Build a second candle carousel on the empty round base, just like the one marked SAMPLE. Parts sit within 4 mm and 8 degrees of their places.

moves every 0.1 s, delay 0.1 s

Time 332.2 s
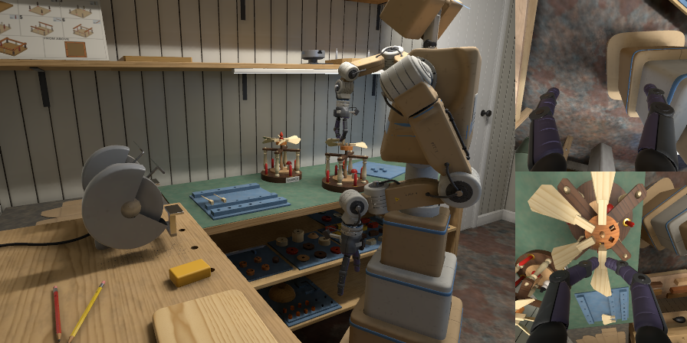C514 R598563650495600495527496404005t500490645i500512646e652474648 L567640478500600500556500583126t500575646i500426647e625562453

R500503498
R501502498e500507503
R501503499e501509504
R501503499
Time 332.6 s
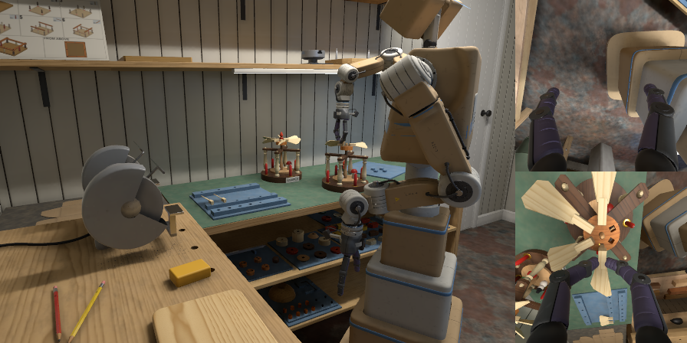C514 R598565649495600495528496404005t500490645i500512646e652476649 L567640478500600500556500583126t500575646i500426647e625562454

R500503499
hold
R500499498
hold
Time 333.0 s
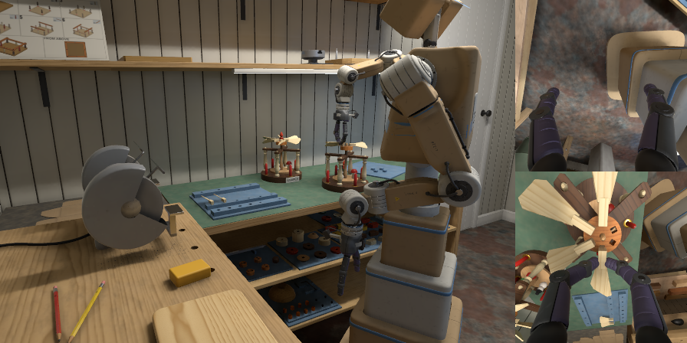C514 R598566649495600495528496404005t500490645i500512646e652477649 L567640478500600500556500583126t500575646i500426647e625562454

hold
hold
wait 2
R500503499500502500500
R500506500500504500500
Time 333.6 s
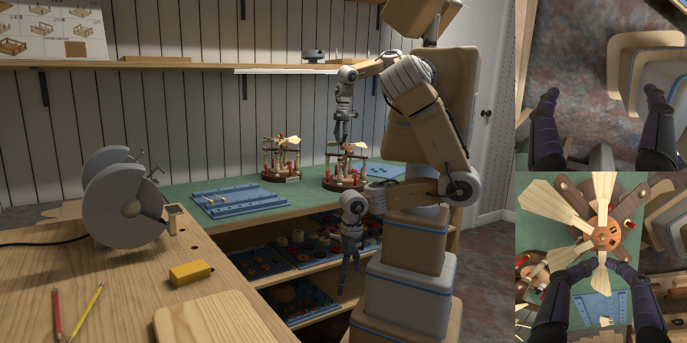C514 R598566649495600495527496404005t500490645i500512646e652477649 L567640478500600500556500583126t500575646i500426647e625562454

R501505500
R501501499t500520490i500470483
hold
hold
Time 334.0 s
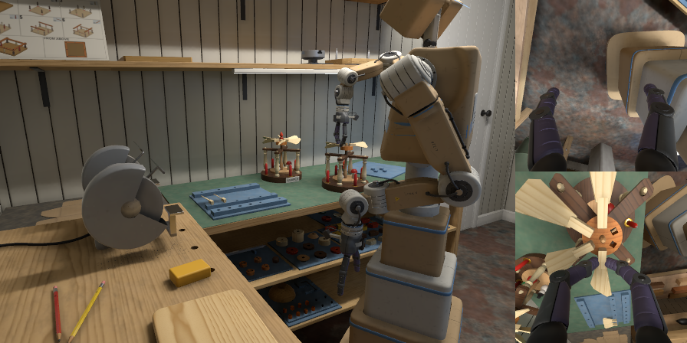C514 R598568650495600495525496403005t500490645i500512646e652478650 L567640478500600500556500583126t500575646i500426647e625562454

hold
Rt500510496i500484493
Rt500501500i500499500
Rt500498500i500502500
Rt500496500i500504500
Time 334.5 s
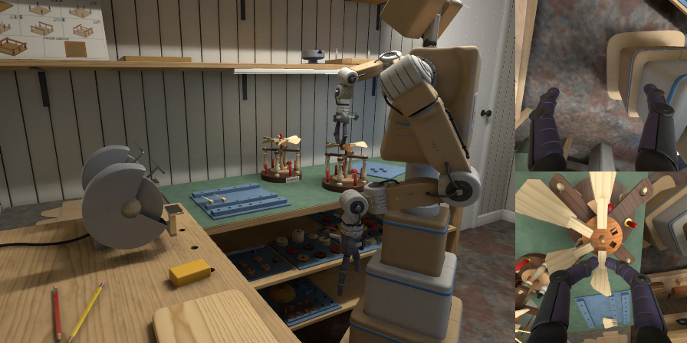C514 R598568650495600495525496403008t500488646i500513647e652478650 L567640478500600500556500583126t500575646i500426647e625562454

Rt500492499i500506499
Rt500492500i500507500
Rt500495500i500504500
hold
